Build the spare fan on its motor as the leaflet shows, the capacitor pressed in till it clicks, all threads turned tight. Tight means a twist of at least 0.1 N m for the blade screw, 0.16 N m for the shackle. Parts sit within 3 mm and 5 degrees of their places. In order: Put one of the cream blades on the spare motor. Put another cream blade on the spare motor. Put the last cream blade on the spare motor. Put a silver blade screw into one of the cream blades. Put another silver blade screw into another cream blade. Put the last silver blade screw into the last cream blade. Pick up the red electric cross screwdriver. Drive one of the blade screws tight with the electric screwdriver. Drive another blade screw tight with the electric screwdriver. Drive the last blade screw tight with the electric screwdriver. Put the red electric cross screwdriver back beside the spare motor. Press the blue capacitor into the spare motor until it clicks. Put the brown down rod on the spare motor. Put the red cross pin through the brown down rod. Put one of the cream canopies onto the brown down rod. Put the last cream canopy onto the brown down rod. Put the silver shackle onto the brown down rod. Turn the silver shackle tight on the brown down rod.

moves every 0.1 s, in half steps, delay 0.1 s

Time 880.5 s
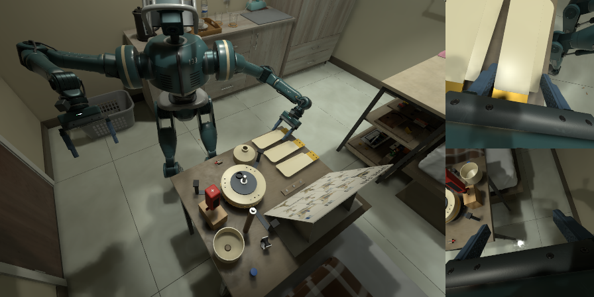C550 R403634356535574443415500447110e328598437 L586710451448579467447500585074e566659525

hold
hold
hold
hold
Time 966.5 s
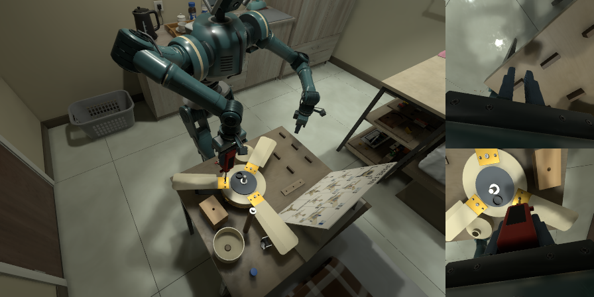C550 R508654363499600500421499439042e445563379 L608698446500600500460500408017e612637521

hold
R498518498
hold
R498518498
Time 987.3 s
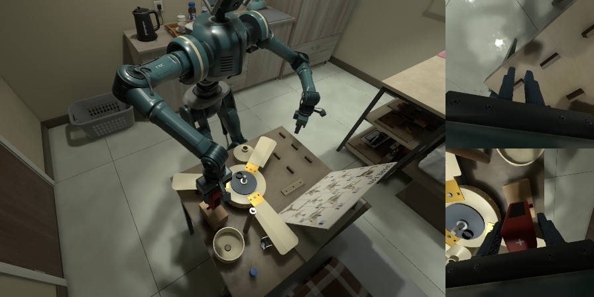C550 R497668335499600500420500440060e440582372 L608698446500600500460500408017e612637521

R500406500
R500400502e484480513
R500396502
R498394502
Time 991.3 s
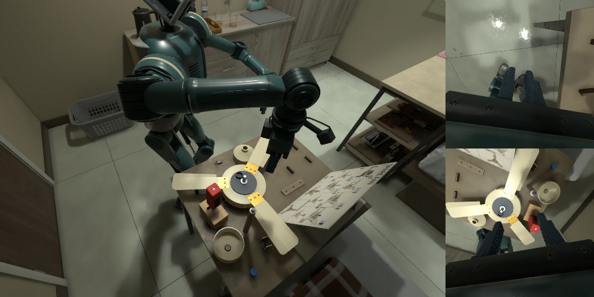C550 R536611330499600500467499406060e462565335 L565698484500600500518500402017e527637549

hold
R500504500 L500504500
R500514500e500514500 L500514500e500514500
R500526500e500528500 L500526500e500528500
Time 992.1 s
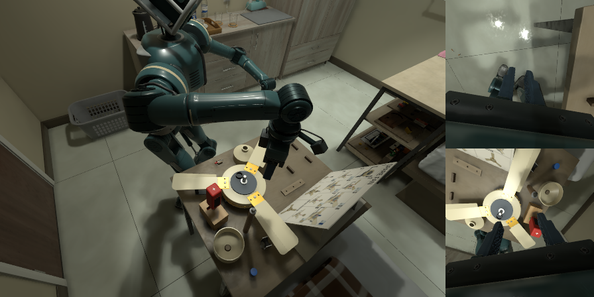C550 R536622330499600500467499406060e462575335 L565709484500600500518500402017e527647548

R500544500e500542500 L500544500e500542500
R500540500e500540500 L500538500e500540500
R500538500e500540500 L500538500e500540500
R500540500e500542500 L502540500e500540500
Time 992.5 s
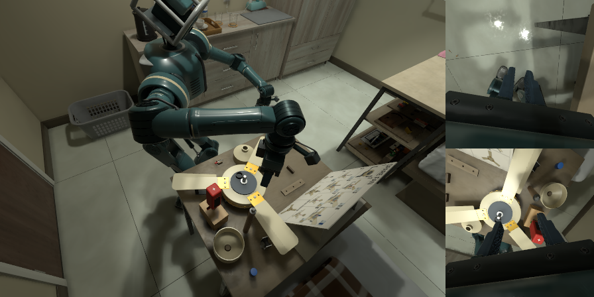C550 R536630330499600500467499406060e462582334 L565717484500600500518500402017e527654548

R500540500e500540500 L502540500e500540500
R500540500e500540500 L500538500e500540500
R500538500e500538502 L500538500e500540500
R500540500e500540500 L500542500e500542500
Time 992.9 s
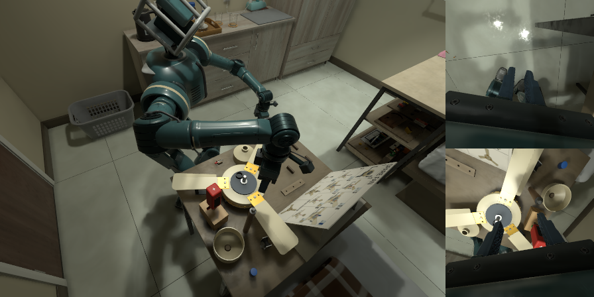C550 R536640330499600500467499406060e462593335 L565727484500600500518500402017e527665548

R500540500e500540500 L500540500e500540500
R500540500e500540500 L500538500e500540500
R500534500e500538502 L500534500e500536502
R500524500e503534504 L500524500e502532502
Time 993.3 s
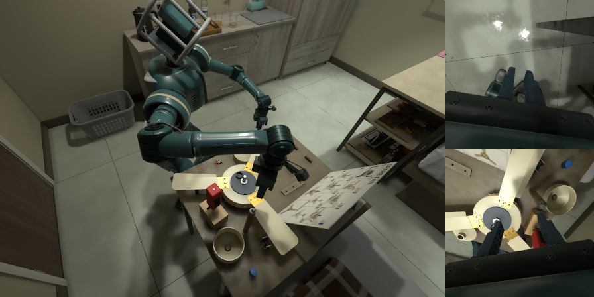C550 R536648330499600500467499406060e462599335 L565734484500600500518500402017e527672548

R500512500 L500512500
hold
hold
R500502500
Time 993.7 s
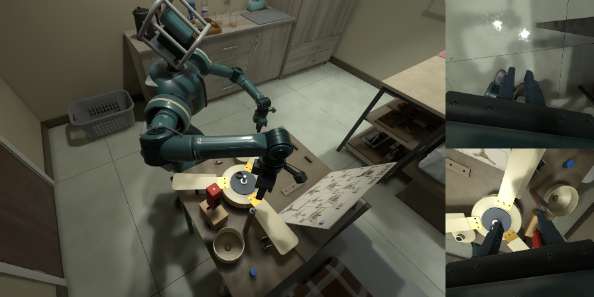C550 R536649330499600500467499406060e462603335 L565736484500600500518500402017e527676549

hold
R500502500500500500480
R498506488500504498500
R496510470497508496500
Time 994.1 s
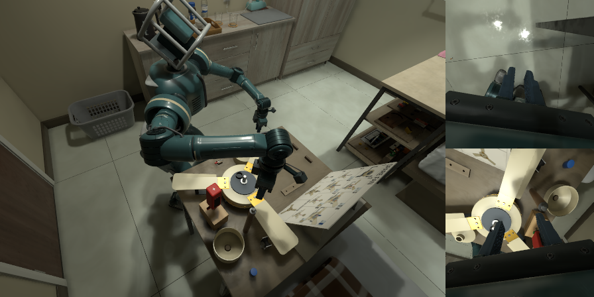C550 R536650330499600500467499406051e462603335 L565736484500600500518500402017e527676548

R496516446495512493500
R494518424494518489500
R491518408493522487500
R490518404491524485500
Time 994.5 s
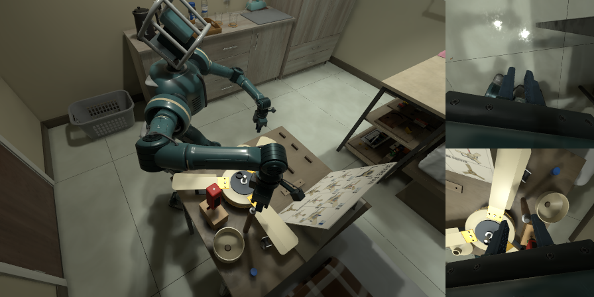C550 R534654314506600495454499411040e458608332 L565737484500600500518500402017e527676548

R491526408491524485500
R492536416493520487500e487534484
R493554430494516491500e489538486
R494572444495514493500e489538486
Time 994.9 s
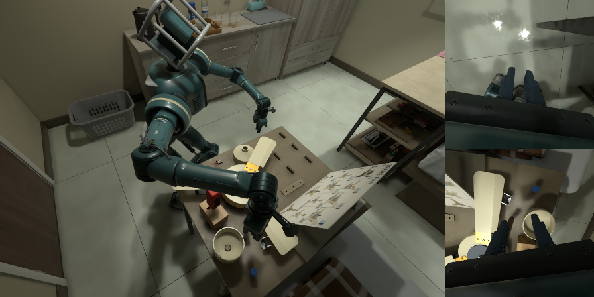C550 R533660298514599490442499418040e455613330 L565736484500600500518500402017e527676549

R496584456495512495500e492538487
R498588460495510495500
R497588464495508495500
R498584466497508494500
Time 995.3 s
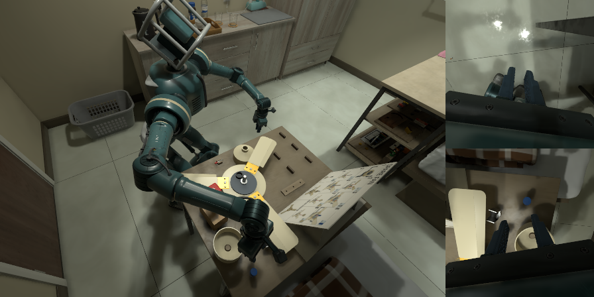C550 R532680287517597484435499424040e454622326 L565737484500600500518500402017e527676549

R499568472497506494500
R498548480497504496500
R500524490
R499508496
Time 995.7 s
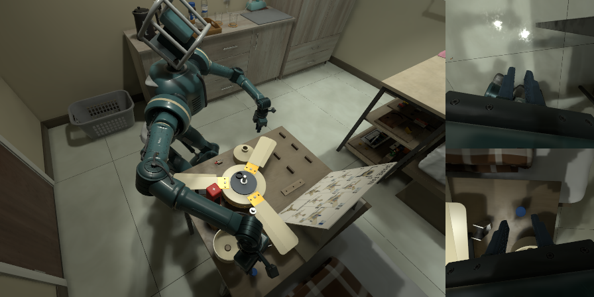C550 R531691283519597482432500426040e454625326 L565737484500600500518500402017e527676548

hold
hold
R502508500
R504520499
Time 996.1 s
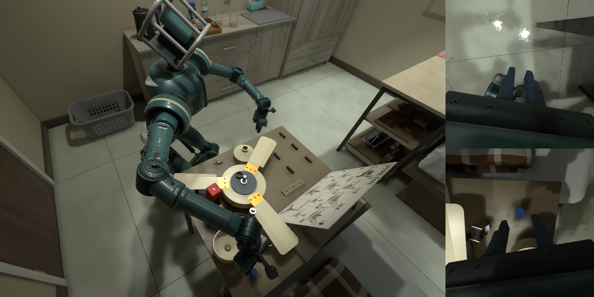C550 R531692283519597482432500426040e455625326 L565737484500600500518500402017e527676548

R506536497500502500500
R507546495
R511550492
R511548492
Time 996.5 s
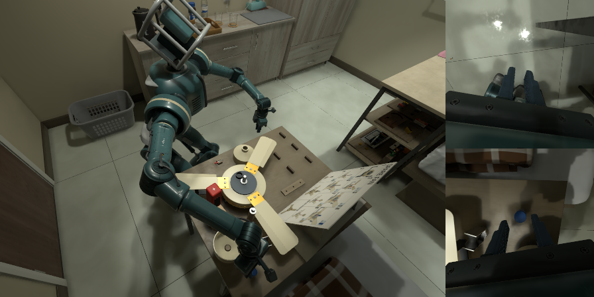C550 R533701282519597482432500427040e459626326 L565737484500600500518500402017e527676548

R509542494
R507532495
R505520495
R504512497
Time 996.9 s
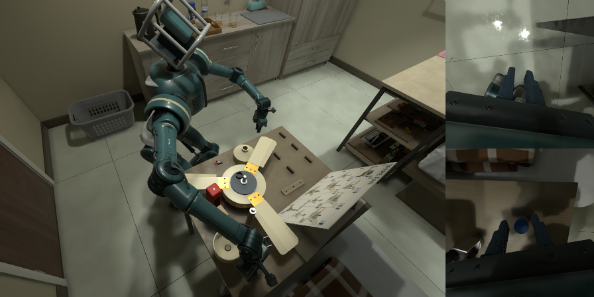C550 R534709280518597482431500427040e464628327 L565737484500600500518500402017e527676548

R502506500
hold
hold
R500500500500498500460
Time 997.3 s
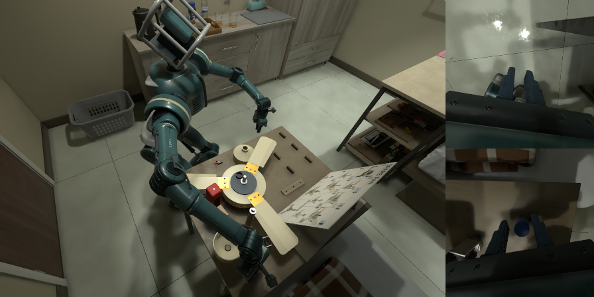C550 R534709280519597482431500427040e465628327 L565737484500600500518500402017e527676548

hold
hold
hold
hold
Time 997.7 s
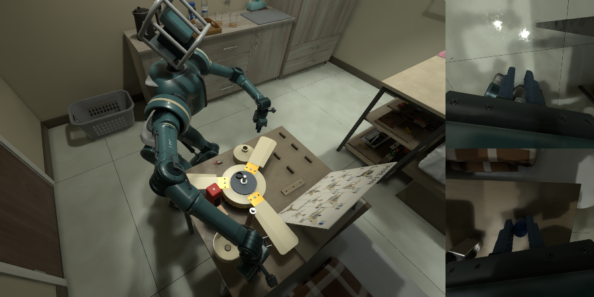C550 R534709280519597482432500427022e465628327 L565737484500600500518500402017e527676548

hold
hold
hold
R500486500
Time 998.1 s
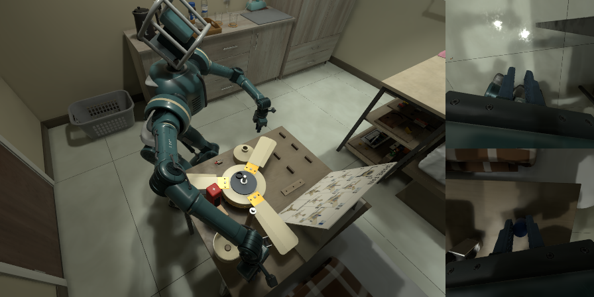C550 R534709280519597482432500427022e465628327 L565737484500600500518500402017e527676548

R498472500
R496454503
R495440505e473492497
R487430519500502500500e455492496
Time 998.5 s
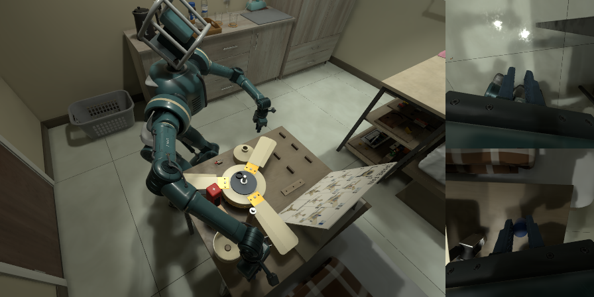C550 R534700281519597482432500426022e461626326 L565737484500600500518500402017e527676548

R477426531e444496494
R470422544e436510494
R463422554e434530494
R462422558502500502500e446554494
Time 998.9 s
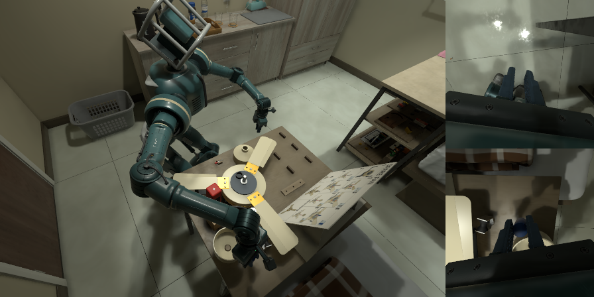C550 R529685288519596482432500427022e450627325 L565737484500600500518500402017e527676548

R462422558e464562495
R462426560
R466432566
R471446575
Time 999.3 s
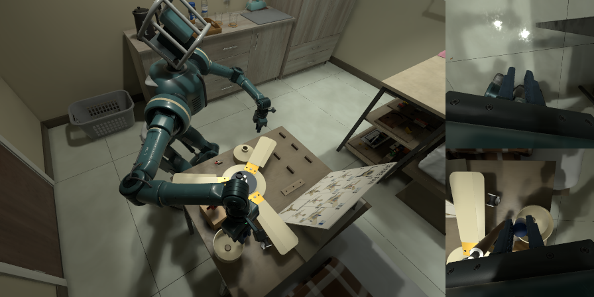C550 R521666303520596482432500427022e441640324 L565737484500600500518500402017e527676548

R476466586
R482484597
R487496604
R489502606
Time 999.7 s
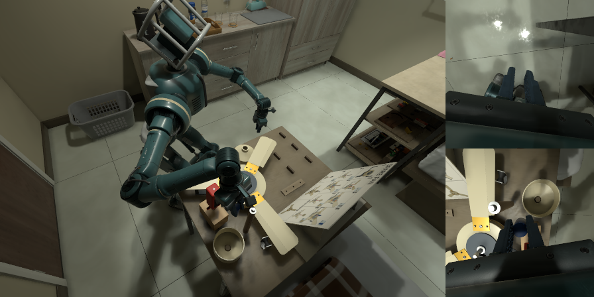C550 R517661323519596481432500427022e441644325 L565737484500600500518500402017e527676548

R490502608502500500500
R490502608
R492502609
R494504607
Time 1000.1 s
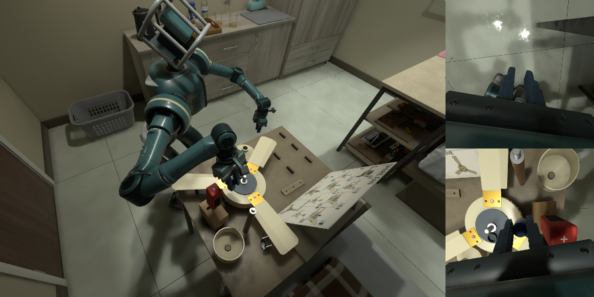C550 R515661343520596481432500427022e441640324 L565737484500600500518500402017e527676548

R497510600
R510526584
R526544564
R541562545
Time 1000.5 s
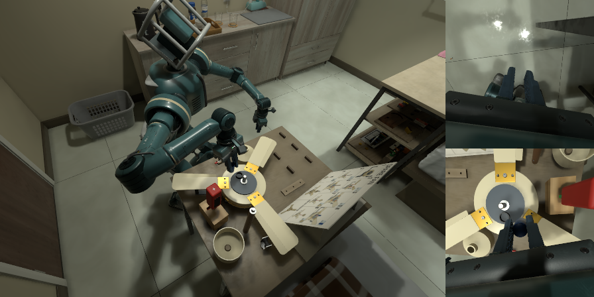C550 R515665362519596482432500427022e444623326 L565737484500600500518500402017e527676548

R546568530502498500500
R540558519
R529542513
R516524509
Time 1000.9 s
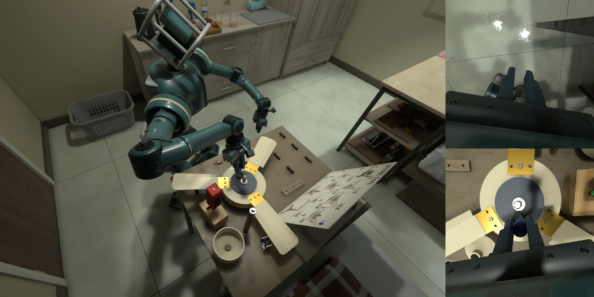C550 R524678367519597482432500427022e456610331 L565737484500600500518500402017e527676548

hold
hold
R500500500
hold
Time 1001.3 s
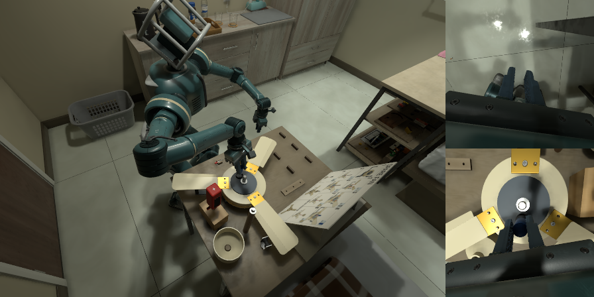C550 R524679368519597483432500427022e457610331 L565737484500600500518500402017e527676548

R500504500
R500506498
R500510498
R500510498
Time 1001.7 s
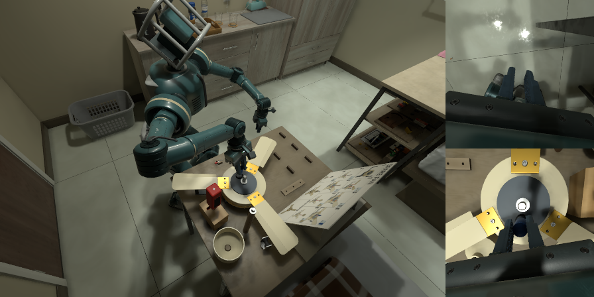C550 R524680368519597483432500427022e457610331 L565737484500600500518500402017e527676548

R500512500
R500512500
R500510500
R500510500
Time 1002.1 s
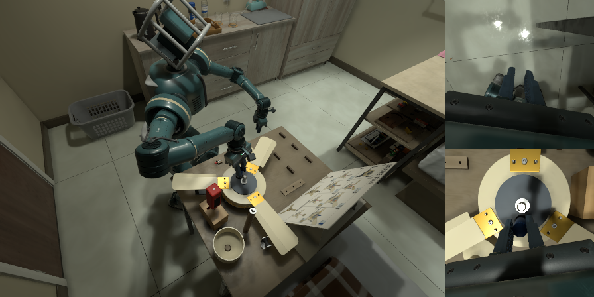C550 R524683368519597483432500427022e458611331 L565737484500600500518500402017e527676548

R500510500
R500512500
R500510500
R500510500
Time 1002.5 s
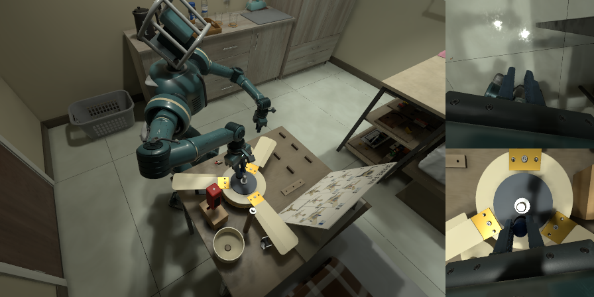C550 R524685368519597483432500427022e458611331 L565737484500600500518500402017e527676548

R502508500
R502506500
R500500500
hold
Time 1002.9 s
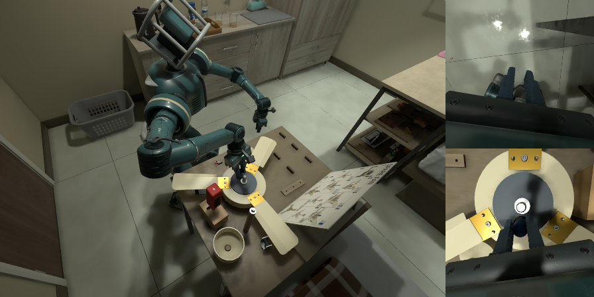C550 R524685368519597483432500427022e459611331 L565737484500600500518500402017e527676548

hold
hold
hold
hold
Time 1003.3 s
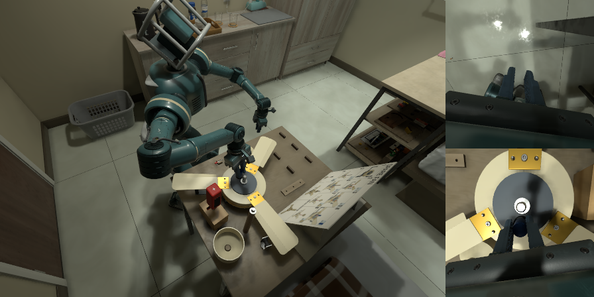C550 R524685368519597483432500427022e459611331 L565737484500600500518500402017e527676548

R502502500
R502506500
R502512500
R502518500
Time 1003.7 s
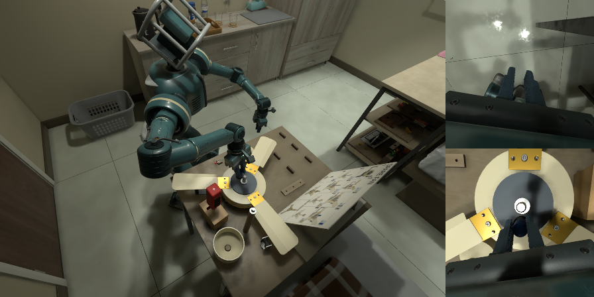C550 R524686368519597483432500427022e459611331 L565736484500600500518500402017e527676548

R502524500
R502528498
R502530500
R502532500
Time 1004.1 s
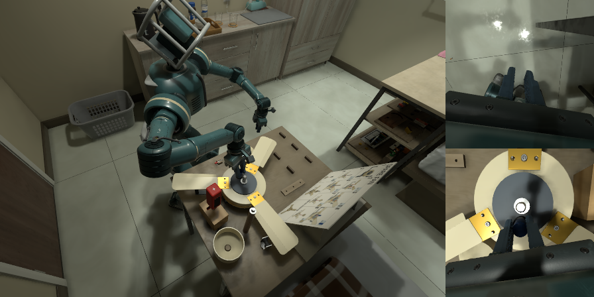C550 R524686368519597482432500427022e459611331 L565736484500600500518500402017e527676548

hold
hold
R502530500
R502524500
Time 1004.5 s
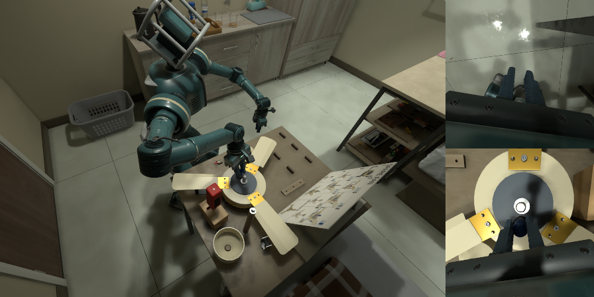C550 R524686368519596482432500427022e459611331 L565737484500600500518500402017e527676548

R502518500502500500500
R502510500500500500500
R502506500
R502504502
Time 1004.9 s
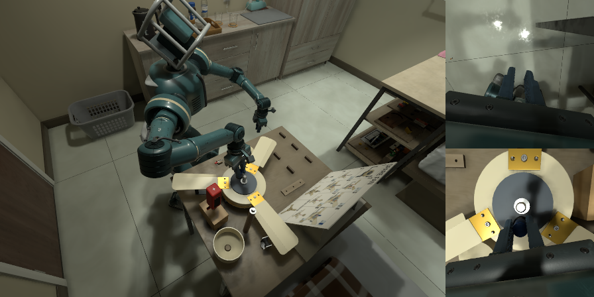C550 R524686368519596482432500427022e459611331 L565737484500600500518500402017e527676548

R502502502
hold
hold
R502500502
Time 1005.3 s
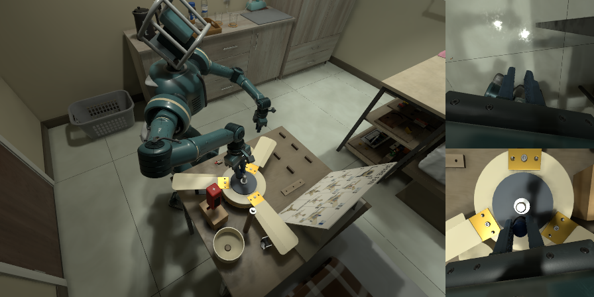C550 R524686368519596482432500427022e459611331 L565736484500600500518500402017e527676548

R502498502
R502496502
R502494502
hold
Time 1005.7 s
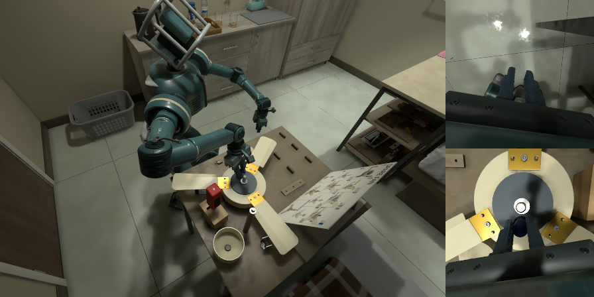C550 R524686368519596482432500427022e459610331 L565737484500600500518500402017e527676548

hold
R500500500
hold
hold
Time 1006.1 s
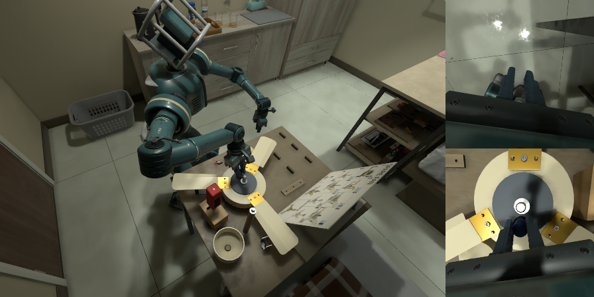C550 R524686368519596482432500427022e459611331 L565736484500600500518500402017e527676548

hold
R500500500500500500514
hold
hold
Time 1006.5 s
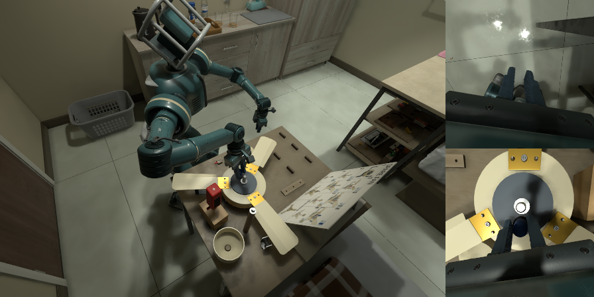C550 R524686368519596482432500427035e459611331 L565737484500600500518500402017e527676548

hold
R498492502
R495474505
R493454505
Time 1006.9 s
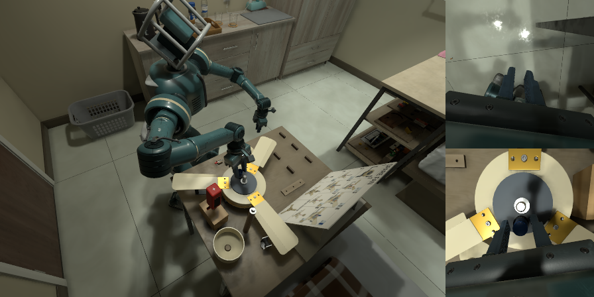C550 R524684368519596482432500427036e459610331 L565737484500600500518500402017e527676548

R488438502500496498500
R488426490499490496506
R490424467499480492500
R495430450498472488500
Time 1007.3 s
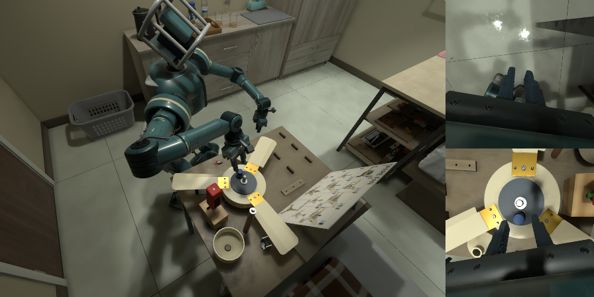C550 R522668365525595483438502421042e449613329 L565737484500600500518500402017e527676548

R497436440495468487500
R498444435495466485500
R498458433495466485500
R497476431495466485500
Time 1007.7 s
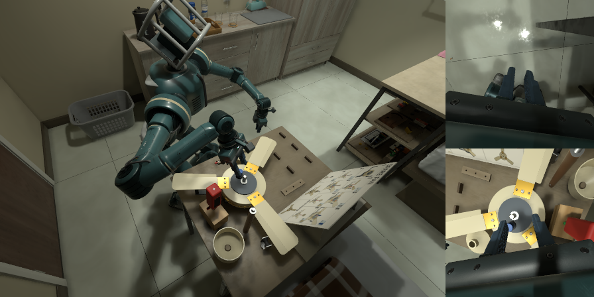C550 R522657354538592488458506410042e441630325 L565737484500600500518500402017e527676548

R498490433495466485500e501616506
R498498435495464485500e498598513
R498502435495464485500e499580516
R500502435495466485500e495558515
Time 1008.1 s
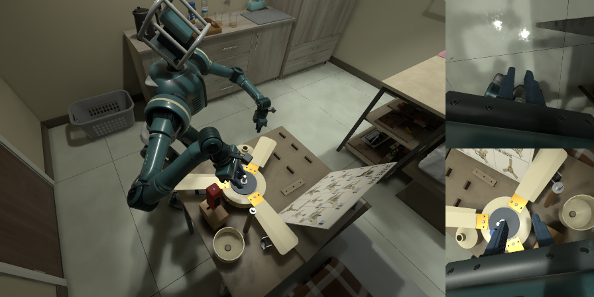C550 R522654338552585499487507401042e441659327 L565737484500600500518500402017e527676548

R498500435493466485500e490540512
R496500438493466485500e496534511
R497502440495466485500e500526508
R498514445495468487500
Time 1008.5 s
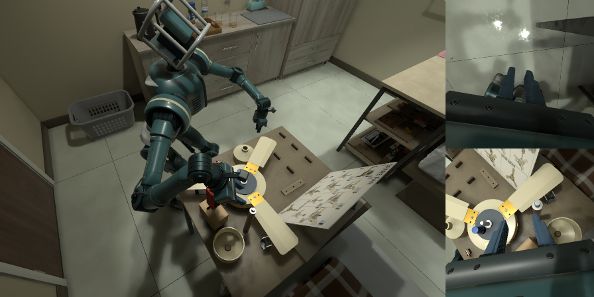C550 R521654326560580509510504401042e440666329 L565737484500600500518500402017e527676548

R497536454496472489500
R498552466498480490500
R500554480499488494500
R500542490
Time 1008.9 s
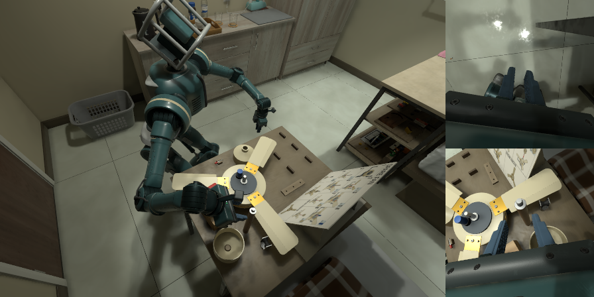C550 R521663317564574520529501404042e440675332 L565737484500600500518500402017e527676548

R499522496
hold
hold
R511504502
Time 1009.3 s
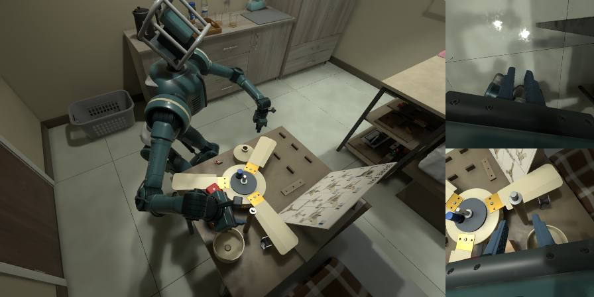C550 R521666316564574520529501404042e439676333 L565737484500600500518500402017e527676548

R521514504
R530526507498498500500
R536532509
R534534510
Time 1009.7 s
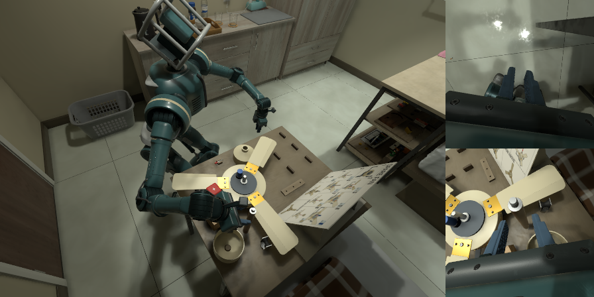C550 R526670317563575520530500405042e440676333 L565737484500600500518500402017e527676548

R528530507
R519520505
R511512504
R504506501
